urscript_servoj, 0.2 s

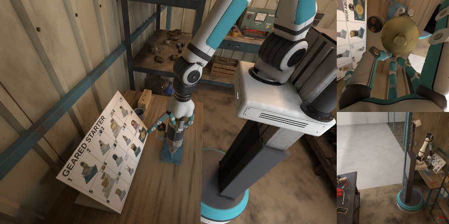R joints -39 22 131 0 28 -109, 366 245 1022, 0 0 -100, -85 52 0, 19, tips 0 -16 146, 112 -37 129, 11 14 146, -11 14 146, -112 -36 129. Torso joints 832. Camera 325 665 1498, 14 -70 -70, -96 -27 8
servoj([-0.6756, 0.3777, 2.2779, -0.0063, 0.4837, -1.9086])
rq_move(225)
set_thumb([0.000, -0.016, 0.146])
set_index([0.112, -0.037, 0.129])
set_middle([0.011, 0.014, 0.146])
set_ring([-0.011, 0.014, 0.146])
set_little([-0.112, -0.036, 0.129])
set_torso([0.832])

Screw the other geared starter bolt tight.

servoj([-0.6746, 0.3832, 2.2776, 0.0020, 0.4796, -1.9120])
rq_move(246)
set_thumb([0.000, -0.013, 0.146])
set_index([0.114, -0.037, 0.127])
set_middle([0.004, 0.006, 0.141])
set_ring([-0.004, 0.006, 0.141])
set_little([-0.112, -0.036, 0.130])
